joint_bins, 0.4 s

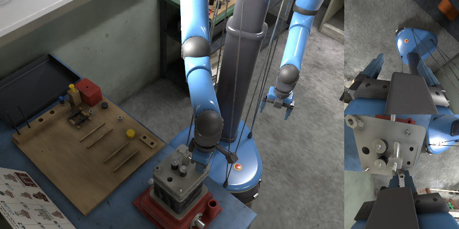R joints -24 44 57 0 -101 118, 624 28 1064, -1 0 -100, -100 7 1, 18. L joints 1 -44 123 0 -79 -1, 160 216 891, 0 0 -100, 0 -100 0, 94. Torso joints 836. Base. Camera 1204 125 2040, -59 -21 -78, -35 94 2

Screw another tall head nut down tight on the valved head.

128 119 157 128 118 127 90 128 128 128 128 128 128 255 128 128 128 128
